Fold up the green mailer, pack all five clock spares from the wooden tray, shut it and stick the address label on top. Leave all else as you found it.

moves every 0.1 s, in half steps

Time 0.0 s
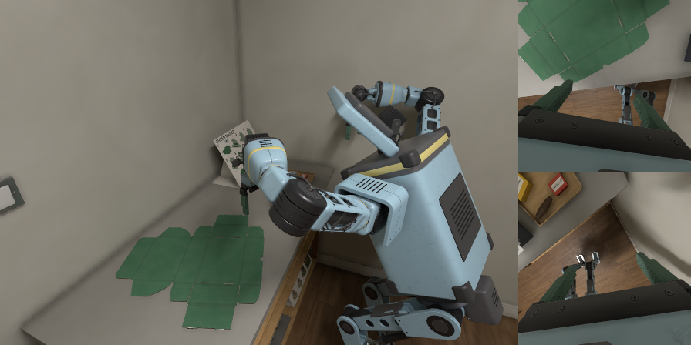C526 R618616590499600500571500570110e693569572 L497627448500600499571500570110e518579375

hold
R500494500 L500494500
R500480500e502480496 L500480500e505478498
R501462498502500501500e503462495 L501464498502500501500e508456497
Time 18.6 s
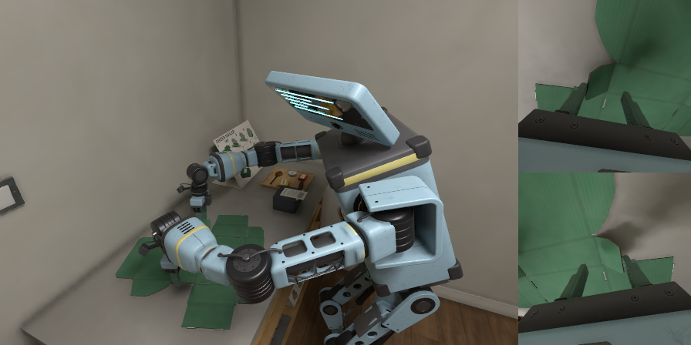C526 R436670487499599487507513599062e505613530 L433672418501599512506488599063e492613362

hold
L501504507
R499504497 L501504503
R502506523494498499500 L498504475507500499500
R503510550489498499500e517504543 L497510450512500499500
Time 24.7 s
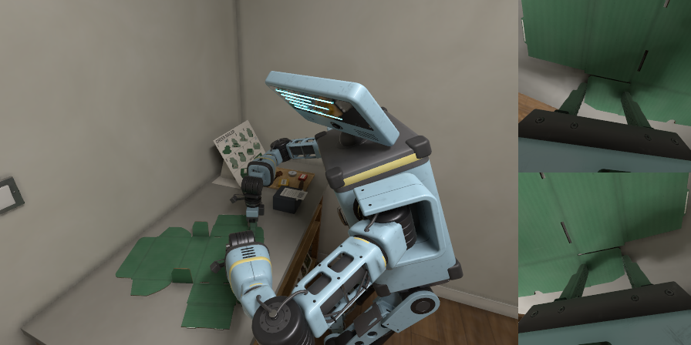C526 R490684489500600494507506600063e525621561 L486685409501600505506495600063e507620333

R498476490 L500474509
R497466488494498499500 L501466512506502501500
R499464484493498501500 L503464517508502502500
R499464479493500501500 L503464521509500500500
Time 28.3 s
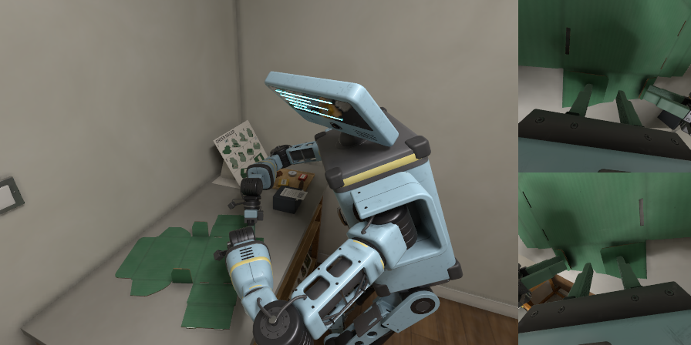C526 R488677463498589454506546589044e524627557 L488679435504589546506454589044e507625336

R502418529522490501500e475438502 L493414477475500502540
R504432544522480504540e485442508 L482426472468500503540
R506460538518462508540 L459460503464500501540
R505482527512446512540 L439494540464500501530
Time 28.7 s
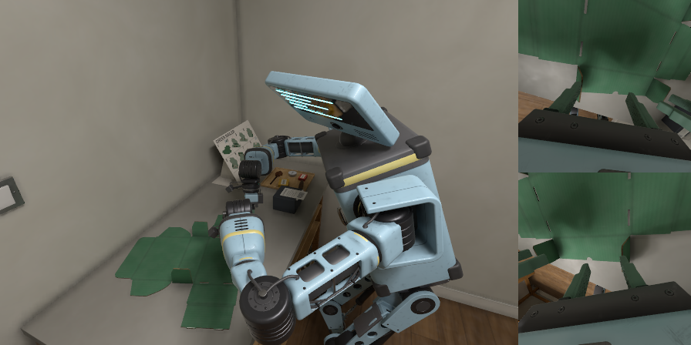C526 R489661470500595469489531595061e520615558 L483662431501597524506476597089e499614343

R504496520509440513500 L431524554469500501500
R503498517508440512500 L430542551474500503500
R505498513508440512500 L437558541480500504500
R505498513508438512500 L444570531486500502500e491514577
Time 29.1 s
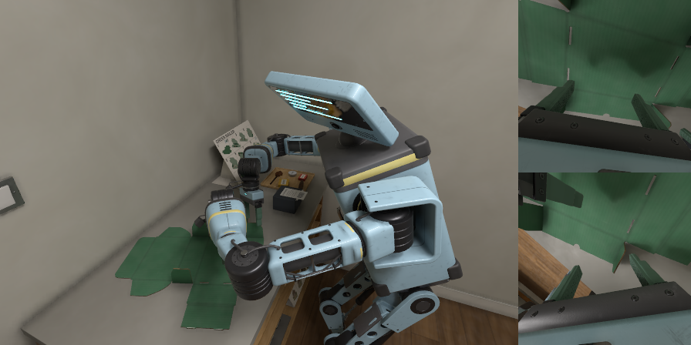C526 R490660474503597476445521581086e520613558 L468671442501600504507496600104e491614367

R505500513508438512500 L460574519493500501500
R502500514507440514500 L477572511497500501500
R504502515507440514500 L488564503499500502500
R502502514508438512500e497486501 L492544503
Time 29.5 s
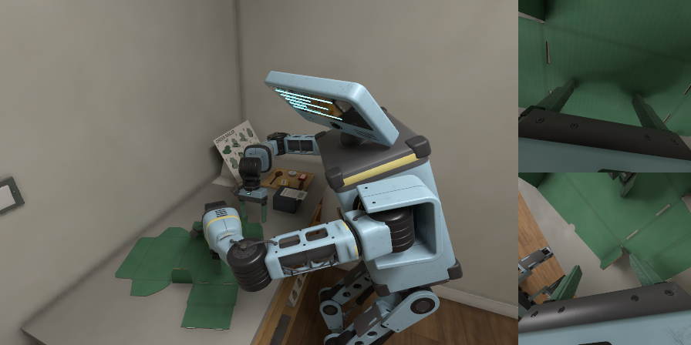C526 R491660478502598483413510547086e520611558 L462685445501600500507500600104e492620375

R502508514508438512500e499488502 L496528500
R499522513506442511500e503500504
R493554510503462508500e505520503
R489580506503482504500
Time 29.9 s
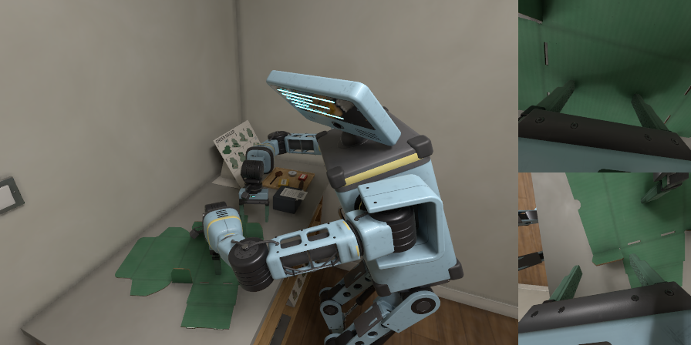C526 R491666480500599488400501509086e520612558 L462685446500600500507500600104e492620375

R479558503
R470516504500498500500
R467490505
R468478503
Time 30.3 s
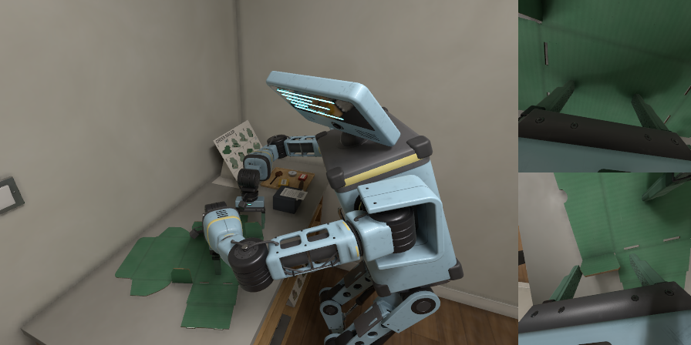C526 R487672481500599488400501506087e519615557 L462685446500600501507499600104e492620375

R459470503
R445468505
R434476505
R427486506
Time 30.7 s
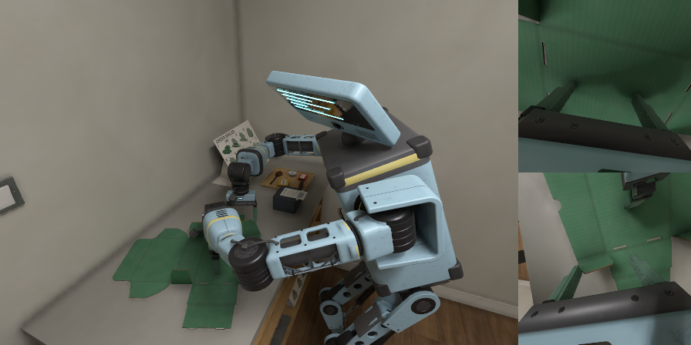C526 R478665481502599488400502506088e516611554 L461685446500600501507499600104e492620376

R424504507
R424520507e483498475 L502528496
R432536508
R446544508
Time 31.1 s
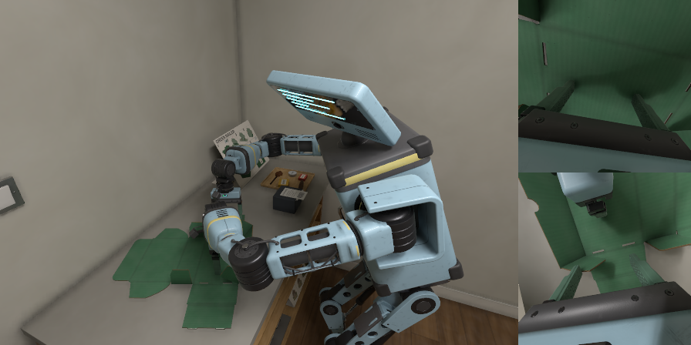C526 R463663482502599488400503506086e512609547 L461685446499600501507499600104e492620376

R470542504
hold
hold
hold
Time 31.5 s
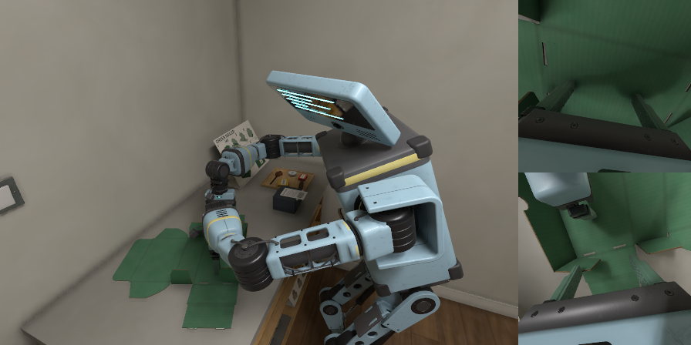C526 R459664482502599487400503506086e511610545 L461685446499600501507499600104e492620376

R483500503502496505524
R463472505502494505500
R437460504500496504500
R424470502498496499500
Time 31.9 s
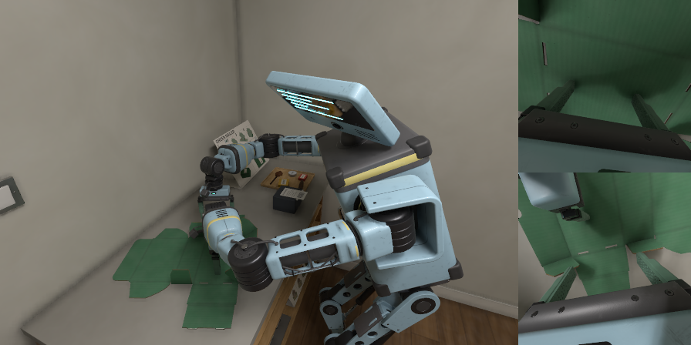C526 R452659483502599488400502503110e508607541 L461685446500600501507500600104e492620375

R422490501500498496500
R427504501501500494500
R446528502
R471558500501500498500
